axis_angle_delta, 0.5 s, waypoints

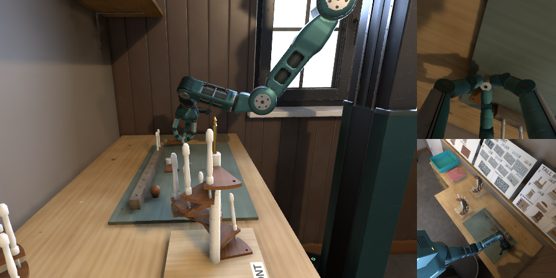R 547 -206 53, 18 -17 -97, 18 97 -14, 12, tips 0 -15 152, 12 7 152, -12 7 151. Base. Camera 473 779 337, -3 -96 -28, -100 3 -1

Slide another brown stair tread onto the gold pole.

position: -4.3 18.7 7.1; rotation: -0.03 0.03 1.00 33.3; gripper: 0.0; thumb: 0.0 0.9 -0.5; index: -1.2 -0.7 -0.7; middle: 1.1 -0.8 -0.7
base: 0.0 0.0 0.0
